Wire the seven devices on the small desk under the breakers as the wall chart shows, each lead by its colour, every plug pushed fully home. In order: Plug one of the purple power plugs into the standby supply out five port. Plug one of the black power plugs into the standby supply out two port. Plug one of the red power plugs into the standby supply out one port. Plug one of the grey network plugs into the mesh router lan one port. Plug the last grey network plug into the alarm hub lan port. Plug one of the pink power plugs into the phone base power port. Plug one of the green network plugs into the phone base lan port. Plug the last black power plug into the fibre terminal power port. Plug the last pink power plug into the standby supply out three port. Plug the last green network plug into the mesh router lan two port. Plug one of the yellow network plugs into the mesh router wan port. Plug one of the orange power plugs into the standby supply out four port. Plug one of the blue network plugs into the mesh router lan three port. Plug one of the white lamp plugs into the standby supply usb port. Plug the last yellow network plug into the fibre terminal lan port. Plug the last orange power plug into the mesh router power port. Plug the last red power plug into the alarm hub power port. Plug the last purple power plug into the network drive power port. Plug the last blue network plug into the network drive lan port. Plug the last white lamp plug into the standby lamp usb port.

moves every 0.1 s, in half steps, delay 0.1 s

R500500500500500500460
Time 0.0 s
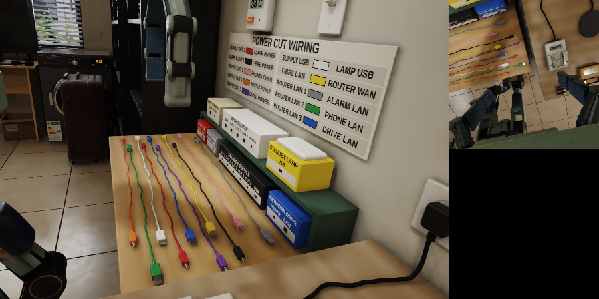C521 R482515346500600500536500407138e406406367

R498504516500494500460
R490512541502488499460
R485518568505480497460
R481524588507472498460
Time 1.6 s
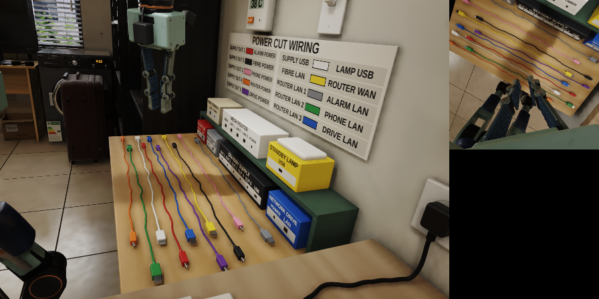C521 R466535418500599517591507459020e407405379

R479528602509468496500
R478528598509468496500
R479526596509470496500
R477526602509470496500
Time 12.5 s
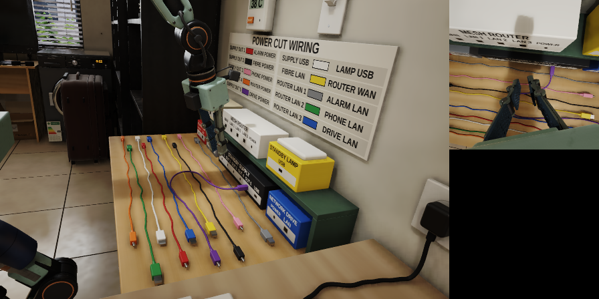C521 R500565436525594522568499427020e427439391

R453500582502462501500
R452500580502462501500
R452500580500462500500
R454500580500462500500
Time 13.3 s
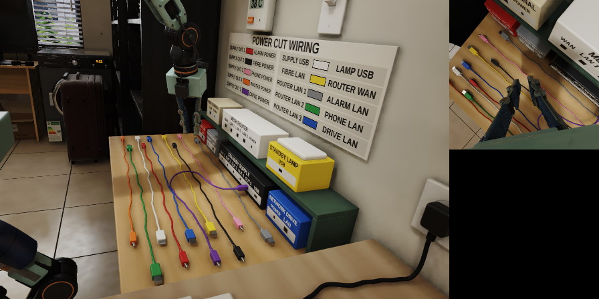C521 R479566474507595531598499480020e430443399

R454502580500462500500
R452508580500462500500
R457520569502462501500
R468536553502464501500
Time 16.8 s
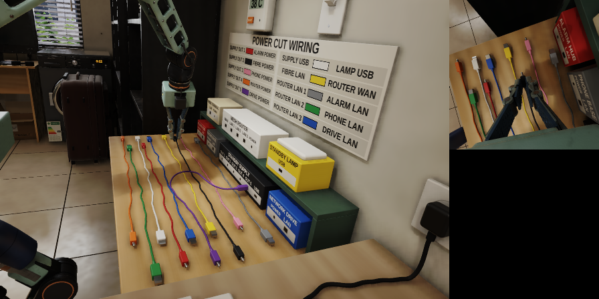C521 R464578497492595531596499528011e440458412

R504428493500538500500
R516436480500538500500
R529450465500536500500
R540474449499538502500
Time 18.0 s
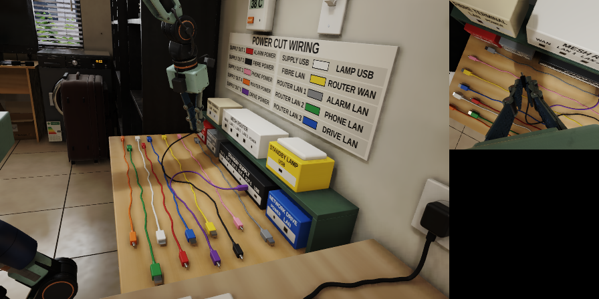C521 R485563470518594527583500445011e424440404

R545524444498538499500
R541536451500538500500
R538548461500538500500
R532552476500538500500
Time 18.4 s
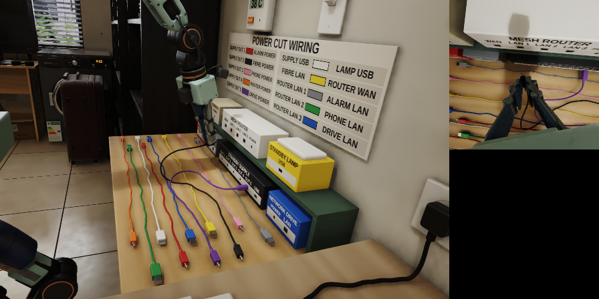C521 R495569457525595521564500423011e425442406

R522554490499536498500
R513544498499530498500
R508532502501524498500
R503516503500514500500
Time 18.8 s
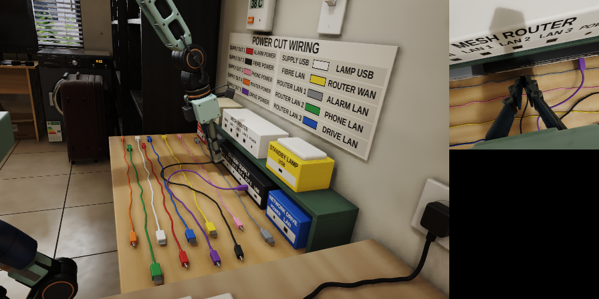C521 R500579454529595514543500410011e428448416

R499506502
hold
hold
R504500501
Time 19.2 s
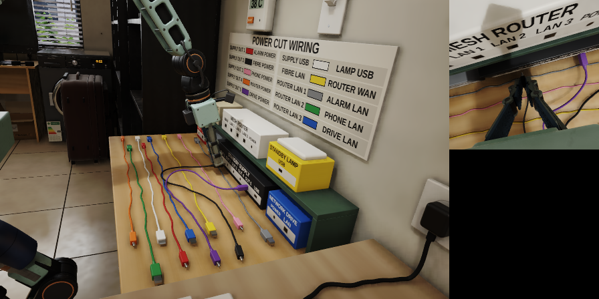C521 R501582454531594511535500406011e428450419

R506502500
R510502501
R512500503
R513500506
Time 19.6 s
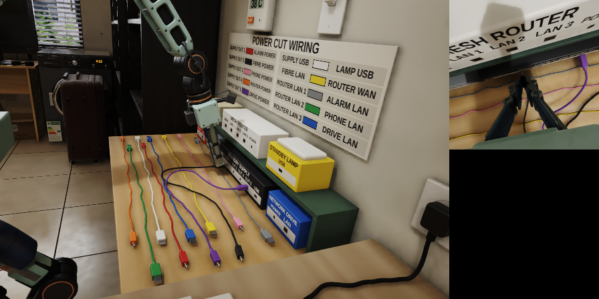C521 R501582454531595511535500406011e428450419

R515500506
R519500507
R523500509
R521500508
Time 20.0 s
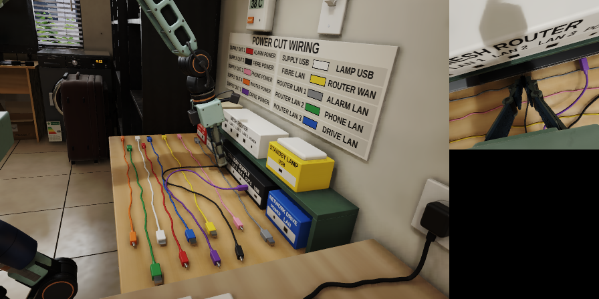C521 R503582455529595511535500406011e430452419

R513500506
R504500501
R496500499
R494500498
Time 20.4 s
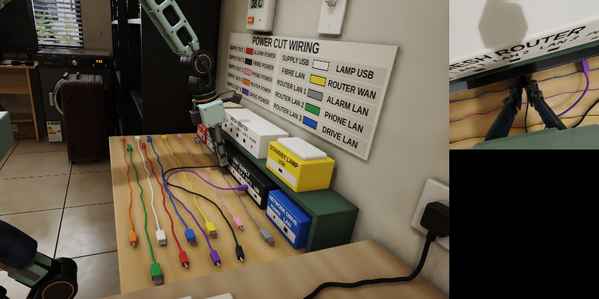C521 R504582455530595511535500406011e430452419

hold
hold
R496500499499500502514
R496500499499500502509
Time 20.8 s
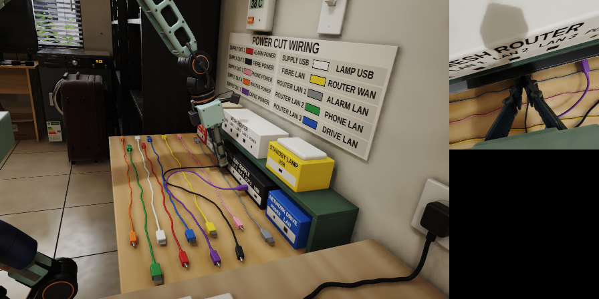C521 R504582455531594512535500406011e430452419

hold
hold
R497490497500498500500
R489472495
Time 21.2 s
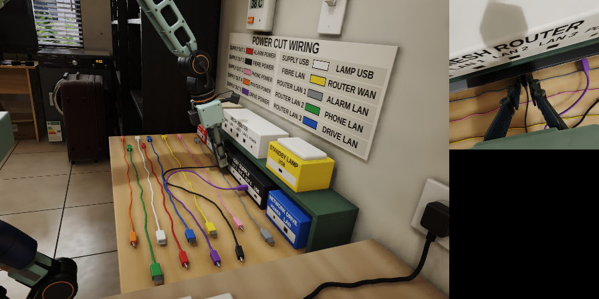C521 R504582455530595511535500406020e430452419

R480454496500488500500
R469444499500474500500
R460444503500466500500
R448450514500462500500
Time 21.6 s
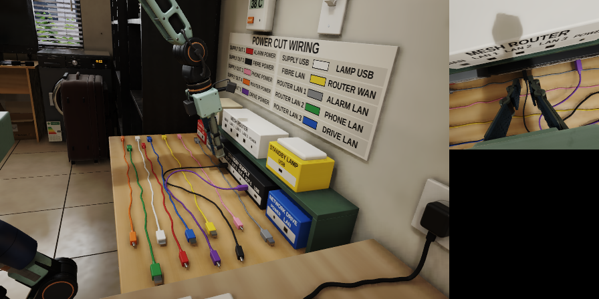C521 R501575454530594513542500409020e425445413

R440468527499462502500
R436484534499462502500
R437494538499462502500
R438498542499462502500
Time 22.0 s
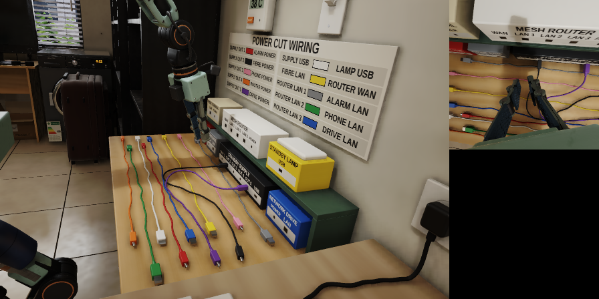C521 R489566458525594521566500425020e420438405

R435500544500462500500
R435500544500460500500
R436500540499462502500
R438500542501462502500
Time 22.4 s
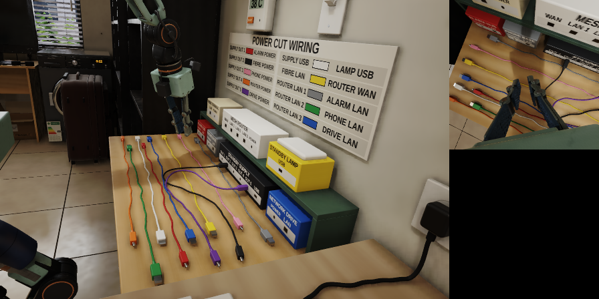C521 R473565469517595528587499451020e419437403

R435500544502462501500
R436500542500462500500
R436500540499462502500
R438502542501462502500
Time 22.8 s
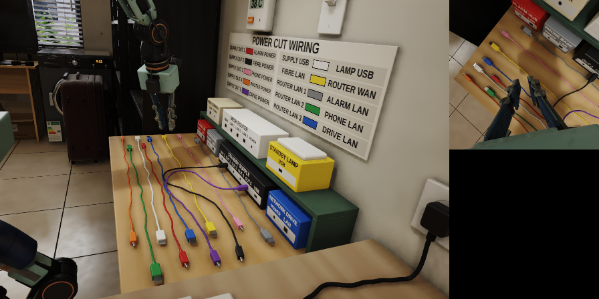C521 R458565478508595531598499478020e420437403

R438506542502462501500
R436512540500462500500
R444524534499462502500
R461538526499462502500
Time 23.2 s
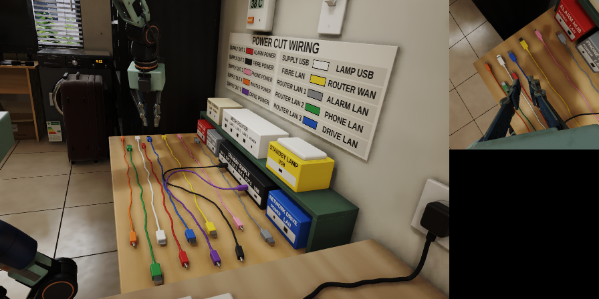C521 R445567487498595532600500507020e422439406

R479542515502466501500
R490536505502472501500
R498524499500482500500
hold
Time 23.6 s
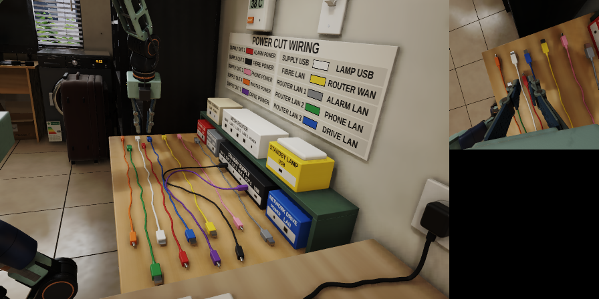C521 R439575491489595530595500532020e430447410

hold
R500498500502500501500
R500500500
R500500500500500500500
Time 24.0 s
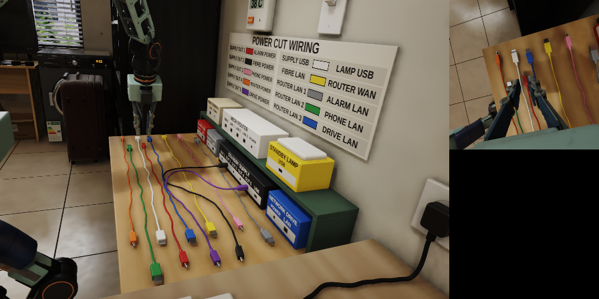C521 R439576491488595530593500535020e432448409

R500508500
R500524500
R500534500
R500538500
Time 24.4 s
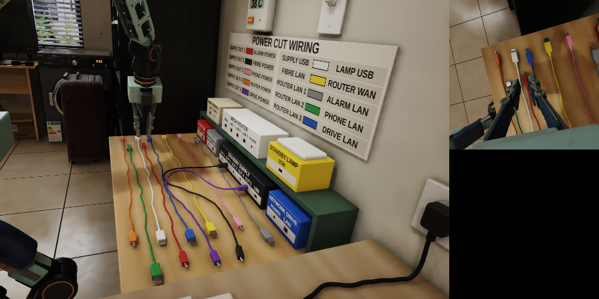C521 R439578491488595530593500536020e432449410

R502532501
R500524500
R500514500
hold
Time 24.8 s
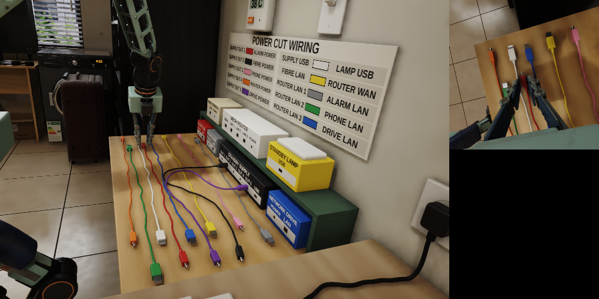C521 R439585491488595530593500536020e435453413

hold
R500500500500500500480
hold
hold
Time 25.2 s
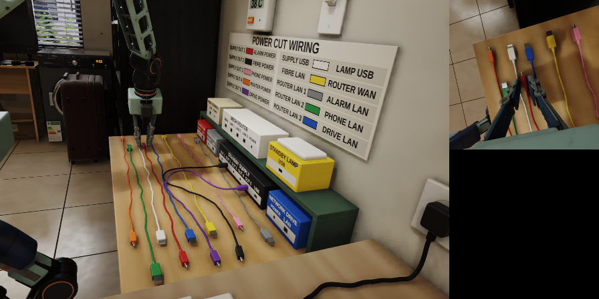C521 R439586491488595530593500536020e435453414

hold
hold
hold
hold
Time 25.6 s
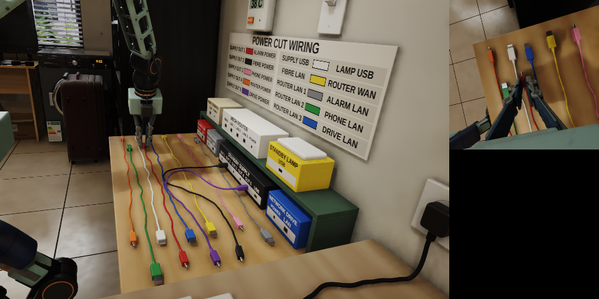C521 R439586491488595530593500536011e435453414

hold
R498480499500502500500
R500456500500506500500
R500438500498518499500
R502428501500530500500
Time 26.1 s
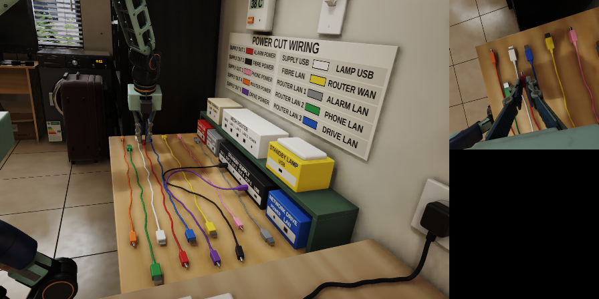C521 R439583491489595531594500534011e433450412

R507424496500536500500
R520428489500538500500
R539448480500538500500
R555466474500538500500
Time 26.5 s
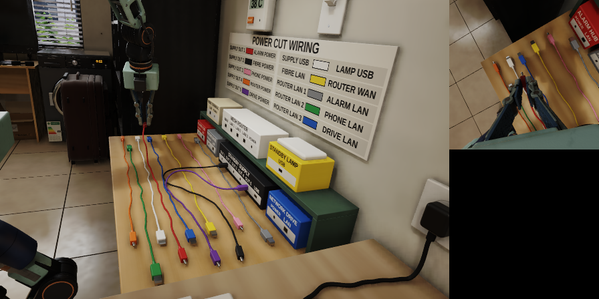C521 R441565490498595532600500508011e420439407

R568486467499538502500
R571502464500538500500
R571510464500538500500
R571510464498540499500
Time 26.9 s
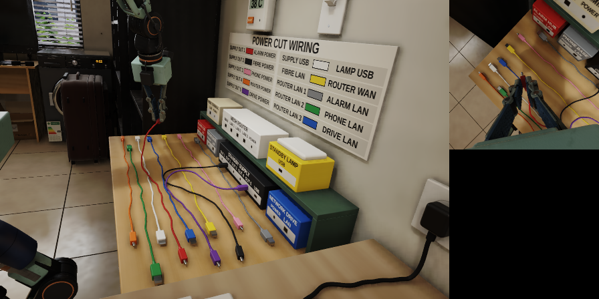C521 R455561483507595532598500479011e417436404

R570510466499538498500
R570510466501538498500
R571510464500538500500
R569510464500538500500
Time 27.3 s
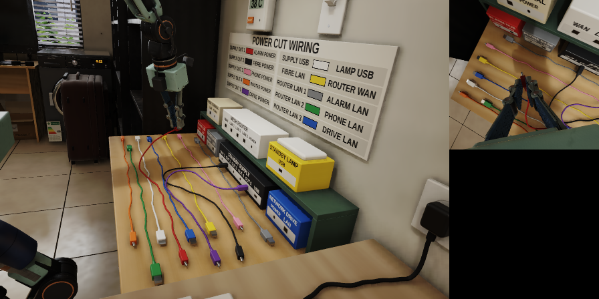C521 R468563476515595529589500455011e418437406

R568514465499538498500
R568518467499538498500
R564532473501538498500
R556544479500538500500
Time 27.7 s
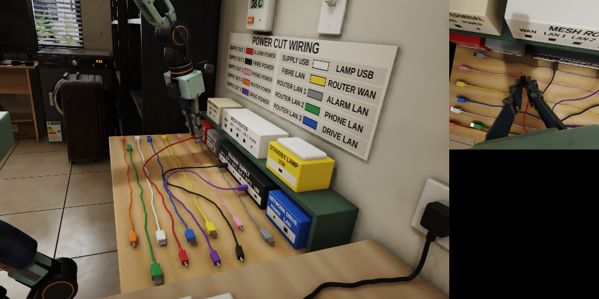C521 R485567468523595522569500428011e421440410

R541554487498538499500
R526554495499536498500
R515546500501532498500
R508534502501524498500
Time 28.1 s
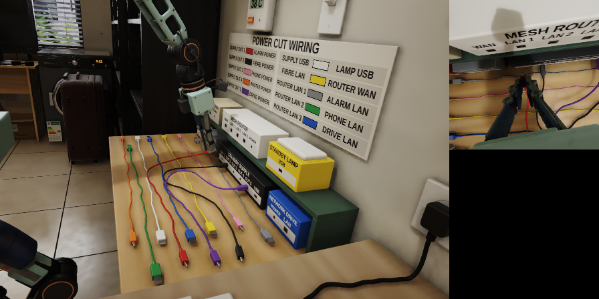C521 R495576464528595515549500413011e425448420

R504518501501514498500
hold
hold
hold
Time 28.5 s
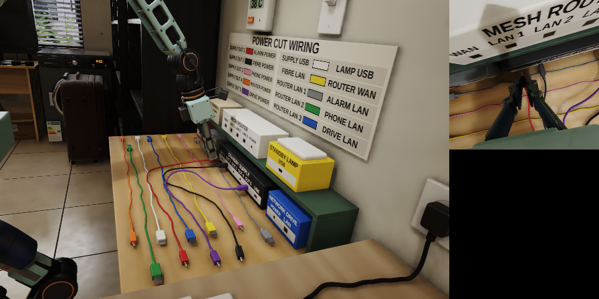C521 R496582465531594512535500406011e424451426

R503500503
R507498504498498501500
R510498503
R512500503500500500500
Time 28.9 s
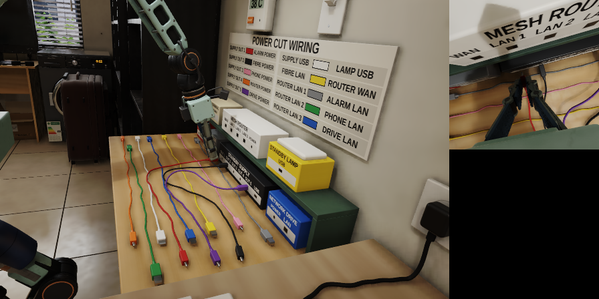C521 R497582465531594511535500406011e424452426

R513502506
R515500506
R519500507
R523500509
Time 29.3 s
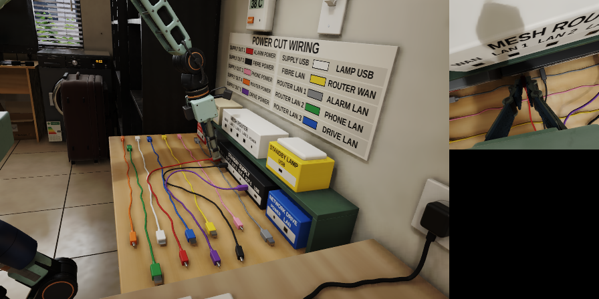C521 R499582466530595511536499407011e426453426

R521500508
R513500506
R504500501
R496500499
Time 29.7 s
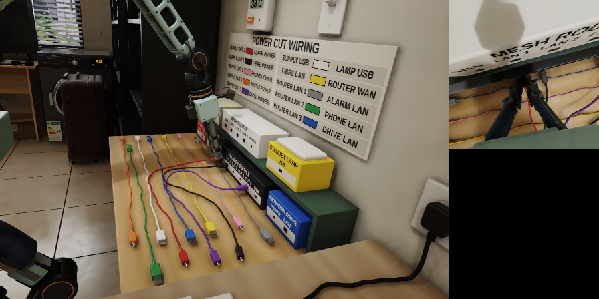C521 R500582466529595510536499407011e427454426

R494500498
hold
hold
R496498499499500502514
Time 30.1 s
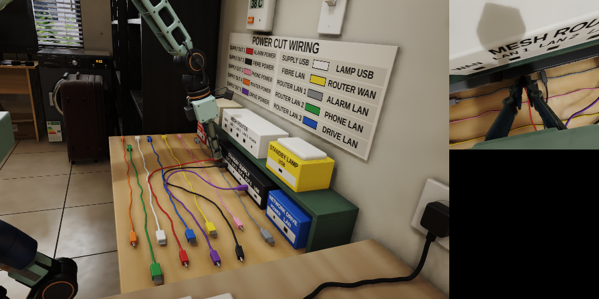C521 R500582466531594511536500407011e426453426

R496498499499500502513
hold
hold
hold
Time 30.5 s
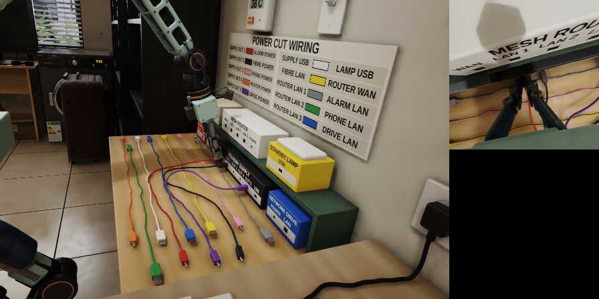C521 R500582466530595511536500407011e426453426

hold
hold
hold
R496490499
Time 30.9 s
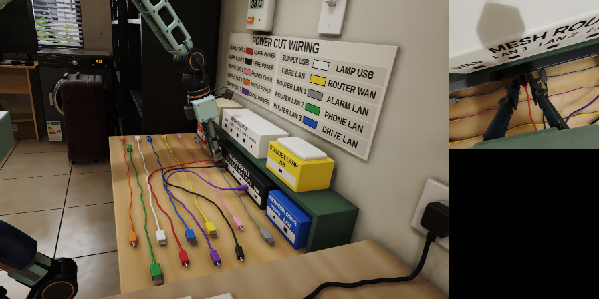C521 R500582466530595511536500407024e426453426

R489472495500502500500
R483450487500512500500
R480436476500524500500
R489440459500532500500
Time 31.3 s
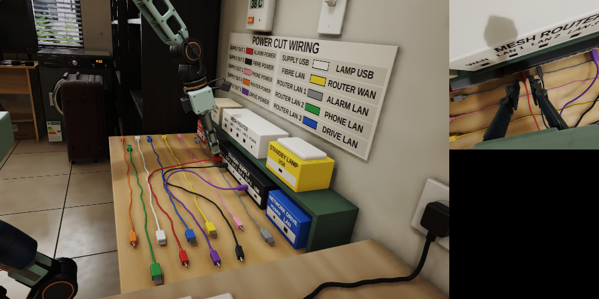C521 R497576465531595510532500405024e422449424

R505456439498536499500
R519474426498536501500
R528488423499536502500
R533496422500536500500
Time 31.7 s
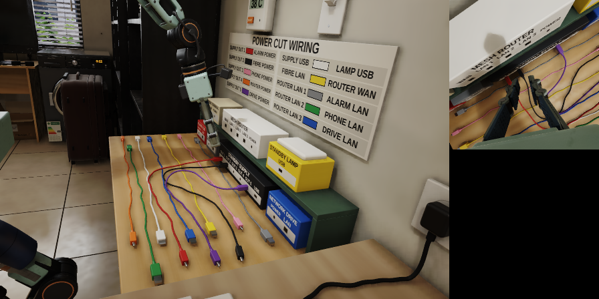C521 R498566450532595501504500400024e415443422

R535500423498536499500
R534500424498536499500
R534500425500536500500
R532500424500536500500
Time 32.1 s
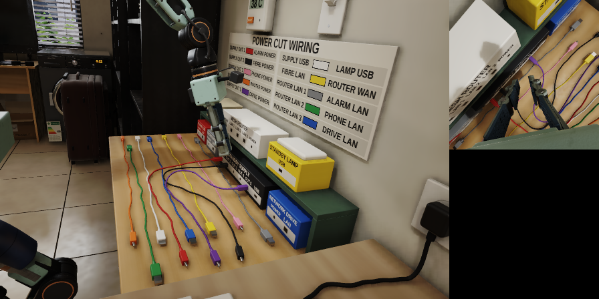C521 R505565436532595493480500402024e417444421

R533500422500536500500
R534500425498536499500e521518506
R533500422498536499500e526520505
R534500425500534500500e527520499
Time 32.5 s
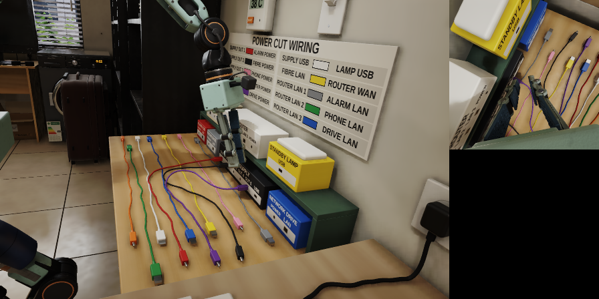C521 R513565416528595483451499413024e422447421

R533500422500534500500e533522495
R533500422498536499500
R534500425499536498500
R534504425501536498500
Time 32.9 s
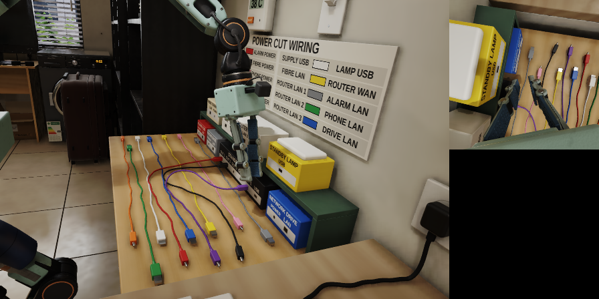C521 R520565400522595476429499429024e429451420

R533510422500536500500
R527522435500534500500
R520538452498534499500
R513544470499532498500
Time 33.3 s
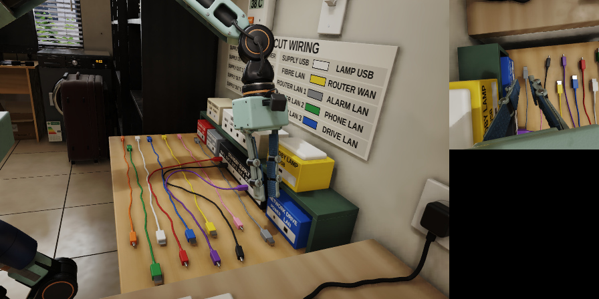C521 R527569384515595472413499451024e439459417

R506540487501526498500
R501526496500518500500
R500510500
hold
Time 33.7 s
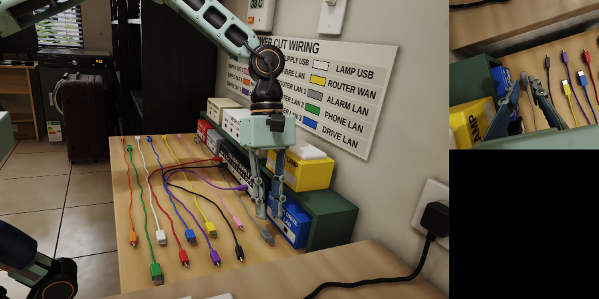C521 R528576381510595469406499467024e445468418

hold
hold
R501514502501500498500
R501530502
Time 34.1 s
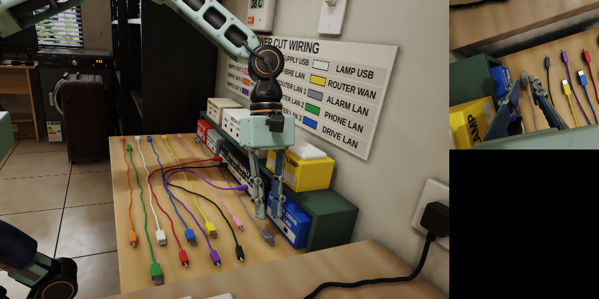C521 R528576382511594469406500467024e445468418

R502538501
R500536500
R500528500
R500518500
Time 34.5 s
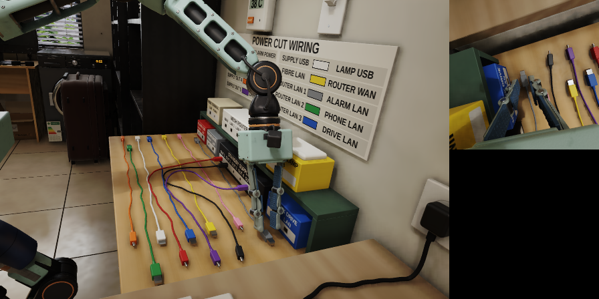C521 R528584382511595469406500467024e447472419

R500508500
hold
hold
R500500500500500500476
hold
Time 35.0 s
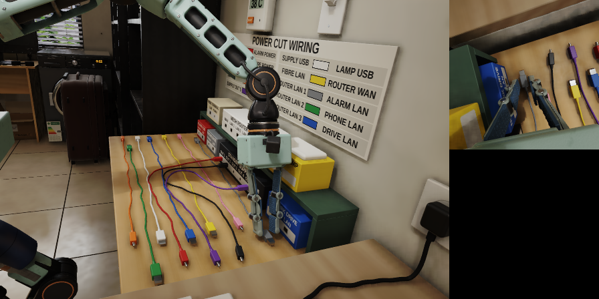C521 R528586382511594469406500467024e447473419

hold
hold
hold
hold
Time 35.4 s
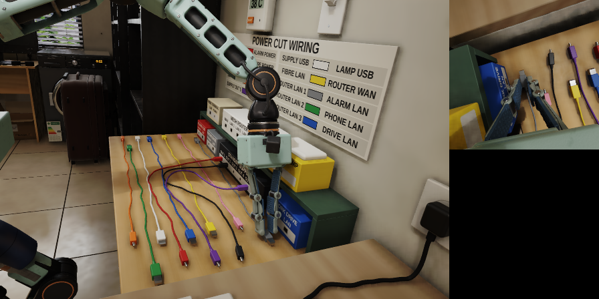C521 R528586382511594469406500467015e447473419

hold
hold
R497476497500498500500
R491448495500494500500
R485422496500484500500
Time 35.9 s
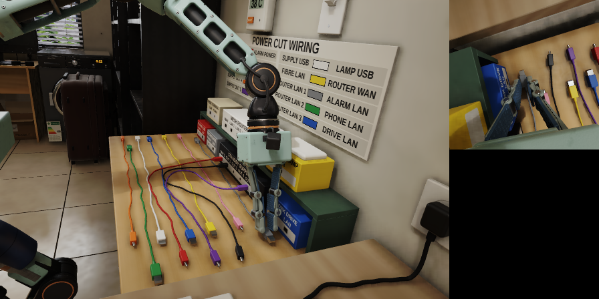C521 R528584382511594469406500466015e447472419

R483410495500472500500
R483402495499466502500
R480404498499464502500
R476414518499464502500
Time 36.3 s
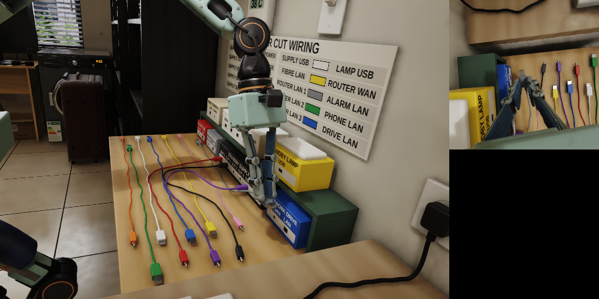C521 R524562381518594473416501446015e437456415

R469426541499466502500
R466454567498466501500
R463478585500464500500
R466496590500466500500
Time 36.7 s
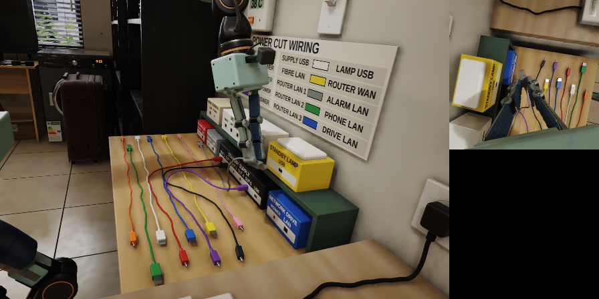C521 R517549392525594478433500425015e423442411

R465500592499466502500
R467502594499464502500
R465500594502464501500
R465500592502466501500
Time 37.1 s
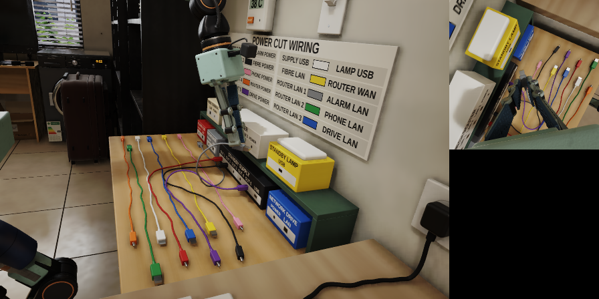C521 R510549409529594484453500412015e415438413

R465502594500466500500
R465502594499464502500
R465500594502464501500
R465500592502464501500
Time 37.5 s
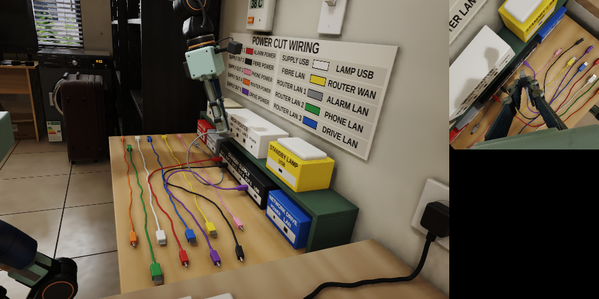C521 R501549433532594493482499402015e409436414

R465502592500464500500
R471506594500466500500
R480514592502466501500
R501528577502464501500
